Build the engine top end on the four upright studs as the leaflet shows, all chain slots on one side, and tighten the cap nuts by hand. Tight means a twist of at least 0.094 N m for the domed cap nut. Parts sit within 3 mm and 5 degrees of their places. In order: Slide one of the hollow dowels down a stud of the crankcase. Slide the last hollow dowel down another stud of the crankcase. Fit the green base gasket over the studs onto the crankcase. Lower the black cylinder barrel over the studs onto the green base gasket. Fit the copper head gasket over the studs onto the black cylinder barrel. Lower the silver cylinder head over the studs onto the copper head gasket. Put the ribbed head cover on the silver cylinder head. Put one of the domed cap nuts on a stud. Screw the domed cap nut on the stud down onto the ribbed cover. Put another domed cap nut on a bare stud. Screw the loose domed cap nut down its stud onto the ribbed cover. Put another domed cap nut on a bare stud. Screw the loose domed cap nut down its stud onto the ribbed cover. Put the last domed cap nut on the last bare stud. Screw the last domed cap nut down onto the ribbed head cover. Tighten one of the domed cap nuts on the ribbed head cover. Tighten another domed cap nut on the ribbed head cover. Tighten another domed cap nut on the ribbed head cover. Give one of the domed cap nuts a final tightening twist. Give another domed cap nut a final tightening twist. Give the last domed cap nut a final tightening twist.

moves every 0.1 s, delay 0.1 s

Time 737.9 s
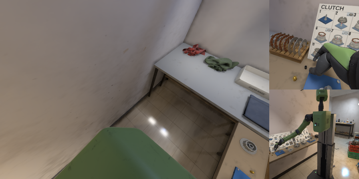C557 R682675203537588529571493430016t515525624i515568625m506544575r490540566e585607174 E539557

E404497
E376496
E355495
R500500500 E341495
E336495
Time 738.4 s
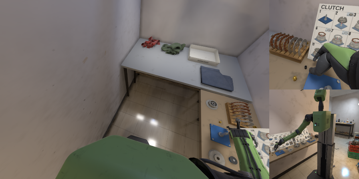C556 R668675308516588544598493480016t515525624i515568625m506544575r490540566e603608231 E506556

E341495
E355495
E376496
E405497
E438498
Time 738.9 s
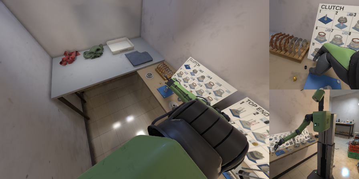C554 R565676406480588542583493555016t515525624i515568625m506544575r490540566e573608305 E461555

hold
hold
hold
hold
hold
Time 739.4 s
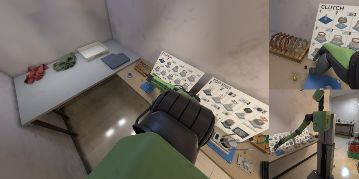C554 R536676414473588538573493568016t515525624i515568625m506544575r490540566e560608316 E451554

hold
R499501501499501500500
R497509508498504501500
R494517514497506503500
R491518513497504503500
R492515509498501502500
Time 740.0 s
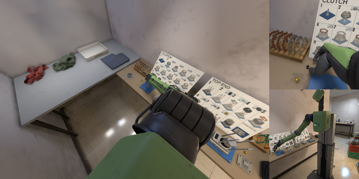C554 R534682418472589536577498563016t515525624i515568625m506544575r490540566e549611320 E451554

R495511505499499501500
R497508504499498500500
R497506502500497500500
R497505502500497500500
R498504501
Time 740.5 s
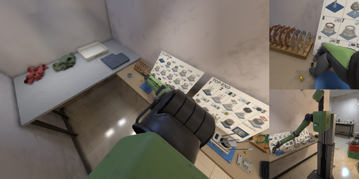C554 R532687420470589534575500566016t515525624i515568625m506544575r490540566e542611322 E451554

R500502501500499500500
R500501500
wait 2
Rt500503500i500497500
Rt500504500i500496500
Ri500496500
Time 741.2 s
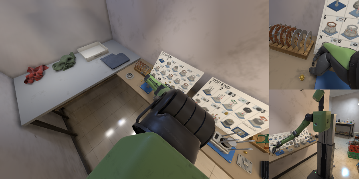C554 R531687421469589534574500567015t515526624i515567625m506544575r490540566e541611323 E451554

Rt500504500i500496500
Rt499503500i500495500
Rt499503500i500495500
Rt499503500i500494500
Rt499504500i500494500
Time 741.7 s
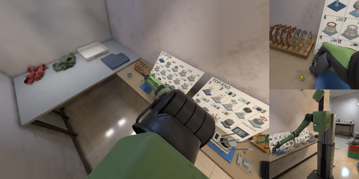C554 R531687421469589534574500567007t516530624i516561626m506544575r490540566e541611323 E451554

Ri500494500
Rt500504500i501494500
Rt500504500i501493499
Rt500505499i501493498m500500499
Rt500511496i502489495m500500497r500500497
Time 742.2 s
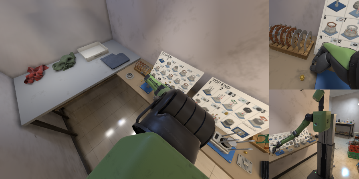C554 R531687421469589534574500567002t516533625i516555626m506544575r490540566e541611323 E451554

Rt501516494i503484493
Rm500500497r500500497
Rt501516495m500500497r500500497
Rm500500497
Rm500500497r500500497
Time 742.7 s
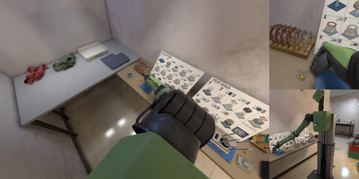C554 R531687421469589534574500567000t516534624i517554625m506544570r490541561e541611323 E451554

hold
R501500500m500500497r500501497
R501496500e502496499
R501489500m500500497r500501498e501489500
R501480500t501511497i502490497m500500497r500501498e502481500
R501473499t501507498i501494498r500501499e504478499
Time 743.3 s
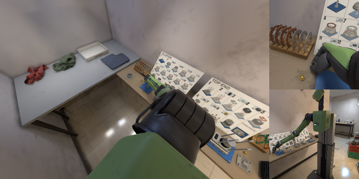C554 R531687420470589533574500567000t516538623i517550624m506544565r490542557e542610322 E451554

R501471499t500503499i500496499m500501499e505477498
R500473500t500505499i500494498r500501500e504477499
R500476500t499501501i499501501m500499511r500498510e501477500
R500477501t500502501m500499511e500477500
R500477500t500503501e500478500
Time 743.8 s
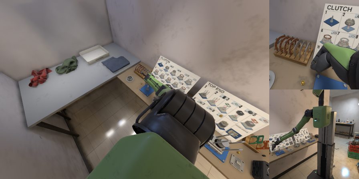C554 R531686420470589534574499567000t515538624i517551625m506543569r490541561e543610322 E451554

R500481500t500505500i500499500e496478501
R500507500500500500500t501503499i501497499e490496504
R500514500t501507497i501491497m500500498r500500498e502516499
Rt501511496i502488496m500500497r500500497
Rm500500497r500500497
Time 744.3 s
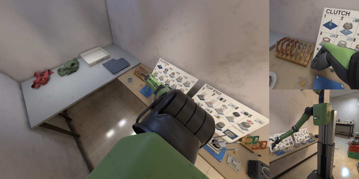C554 R532686420470589534574499567000t515540624i517551625m506544573r490540565e543611322 E451554

Ri502489496m500500497r500500497
R507497500502498499500t501504499i501497499m500500497r500500497
R525493505506492497500t501503499i501499500m500500497r500500497
R543486508510486494500i500499500r500501499
R549476507512481493500m500500501r500500501
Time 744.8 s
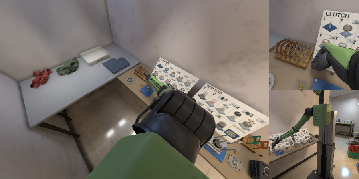C554 R539684422470588537569493572000t515539625i518550625m506544568r490541560e551609321 E451554

R544467503512477493500t500505498i500497498m500500501
R533463499510474492500r500500501
R522463495507472492500i501496499m500500499r500501500
R511466490505470493500t501504499i501496499
R503471484502470494500r500500499
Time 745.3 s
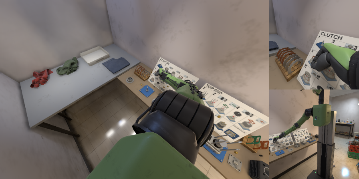C554 R556666422465586537528471592000t514541624i517552626m506544569r490541561e573594319 E451554

R496476478498470495500
R490479473496470496500t501502499i500501500m500500501r500499500
R486483467493470497500m500500502r500500502
R484487462491470497500i500501500m500500503r500500503
R484490458488471497500t500504499i500500499r500500502
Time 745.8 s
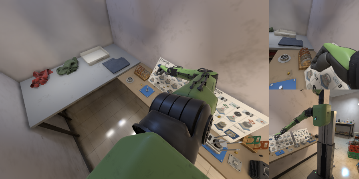C554 R552655407458590510473477593000t514538624i518549625m506544570r490541562e582575322 E451554

R485492455486472498500t500505499m500500501
R486493452484473498500m500500499r500500499
R489495457486478499500t501504499i500501500m500500499
R494497475492488500500i500502500
R498498492497496500500m500500501r500500501
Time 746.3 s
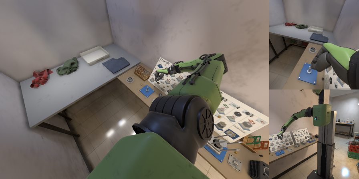C554 R546652383466589471433499574000t514538625i518549625m506544570r490541562e581563328 E451554

Rt500503498
hold
Rt500504499i500501500
Rt501505499i500500499m500500499r500500499 B500500499
Rm500500498r500500498 B500500490
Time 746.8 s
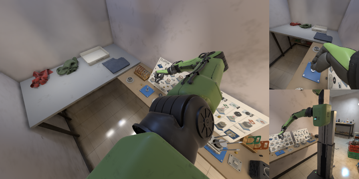C554 R546652383467589469432500573000t514538624i518549625m506544571r490541563e580562328 E451554

B500500475
R502500500i500501500 B500500457
Rt500504499 B500500443
R503500499 B500500435
B500500433
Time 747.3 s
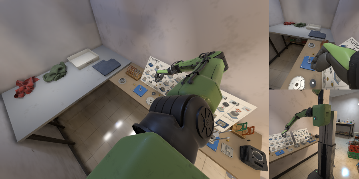C554 R546652383467589469432500573000t514538624i518549625m506544569r490541561e580562328 E451554

B500500437
Rt501503498 B500500447
B500500461
R498500500t501504499 B500500479
Rt501504499 B498500490
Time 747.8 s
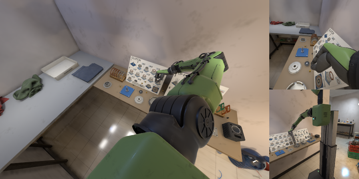C554 R546652383466589469432500573000t514538624i518549625m506544569r490541561e580562328 E451554

R497500501m500500499 B490500487
R499499500r500500499 B480500472
B470501455
R507499496 B462502442
B455503433
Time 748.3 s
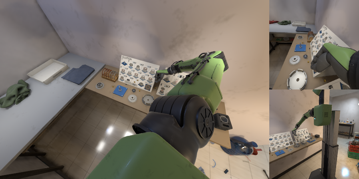C554 R546652382467589469432500573000t514538624i518549625m506544568r490541560e581562327 E451554

B452503429
B451503429
B453503432
B456503436
B463502445
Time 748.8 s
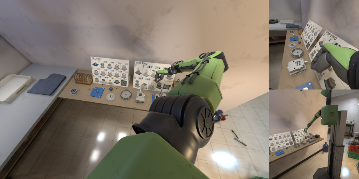C554 R546652383466589469432500573000t514538624i518549625m506544568r490541560e580562328 E451554

B471501459
R496500501i500502500 B481501473
Rt500503498 B492501487
R495500502
hold
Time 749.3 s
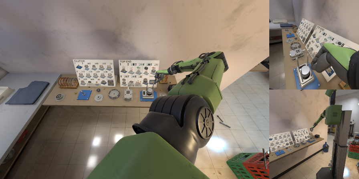C554 R546652383466589469432499573000t514538623i518549625m506544568r490541560e580562328 E451554

Ri501502500
R501500499
Ri500502500
Ri500502500
Ri500502500
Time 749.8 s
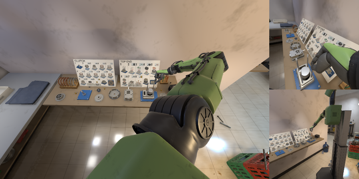C554 R545652383466589469432500573000t514538623i519549625m506544568r490541560e580562328 E451554

Ri500502500
Ri500502500
Ri500502500
R508497507499505499500t501502499i500503500
R524493523497516497500t500495501i499510502m500500502r500500502
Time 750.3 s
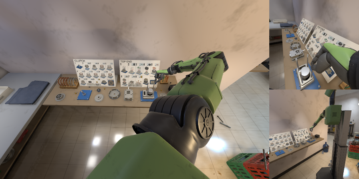C554 R547651384466589470434501575000t514537623i519548625m506544568r490541560e580562328 E451554

R538488536496525495500t500487501i498520502m500500505r500499505
R543484539496528496500t500485501i497524502m500500506r500499505
R543481537497529497500i498516499m500500504
R543478535498528499500t501496500i499506499
R543475532499528500500i499500499
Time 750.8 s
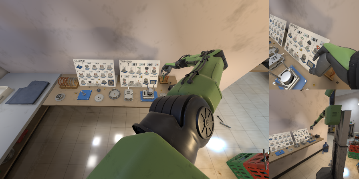C554 R568642403459589482478509597020t514522624i516571626m506543574r490540566e579561329 E451554

R542473531500528500500t500501500
R542472529502527501500t500501500i499499499
R542469527503526502500t500501500
R534474520503521502500t500501500
R517486510502511501500
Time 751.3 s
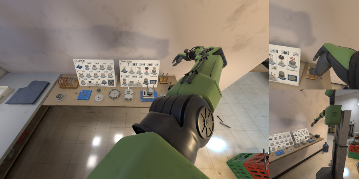C554 R589627419453588506524507597018t515524624i515570625m507543574r490540566e578559331 E451554

Rt500501500
hold
R499500500500500500500
hold
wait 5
B500500497
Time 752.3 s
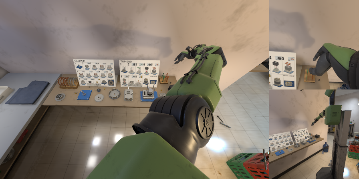C554 R590627419453588508527506596018t515524624i515570625m507543574r490540566e578559331 E451554

B500500485
B500500468
R503500498 B500500452
B500500440
B500500434
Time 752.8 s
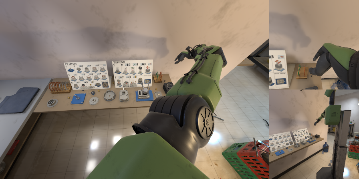C554 R591627419453588507527506596018t515524624i515570625m507543574r490540566e578559330 E451554

R501499499 B501500433
B501500438
B501500446
R498500500 B501500460
R498500500 B501500477
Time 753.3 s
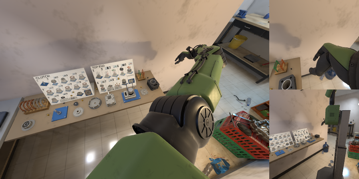C554 R591627419453588508527506596018t515524624i515570625m507543574r490540566e578559331 E451554

R497500501 B504500495
R496499502 B515500511
B531501524
B544501528
R493502505 B550501529
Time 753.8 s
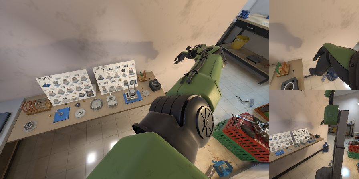C554 R590626420453588508527506596018t515524624i515570625m507543574r490540566e577559332 E451554

R496501502 B547501529
B537500523
B521500511
R506498494
hold
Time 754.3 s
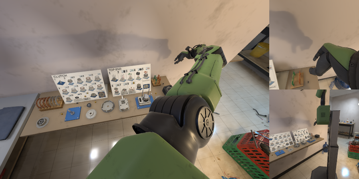C554 R591627419454588507527506596018t515524624i515570625m507543574r490540566e579559330 E451554

hold
hold
hold
hold
hold
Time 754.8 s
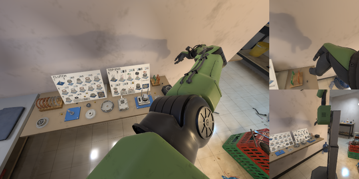C554 R591627419453588507527506596018t515524624i515570625m507543574r490540566e579559330 E451554

hold
hold
hold
hold
R499502500
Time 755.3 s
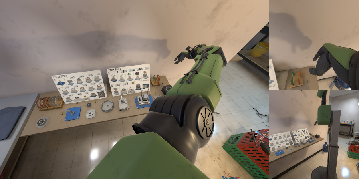C554 R590627419453588507527506596018t515524624i515570625m507543574r490540566e578559331 E451554

R500506499e500506500
R501511499e500512500
R500515500e500517500
R500519501e500519500
R499523501e500522500
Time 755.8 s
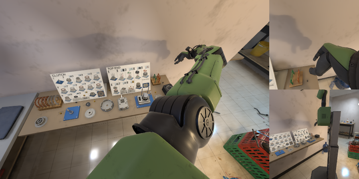C554 R590627419453588508527506596018t515524624i515570625m507543574r490540566e578559331 E451554

R500526500e501524499
R500526500e501524499
R500525500e501523499
R500523501e500522500
R500523501e500523500
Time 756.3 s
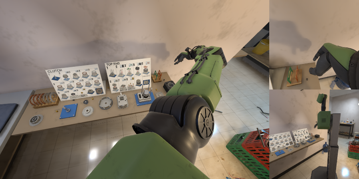C554 R590628419453588508527506596018t515524624i515570625m507543574r490540566e578560330 E451554

R500523501e500522500
R500523500e500523500
R500523500e500522500
R500523501e500522500
R500523501e500522500
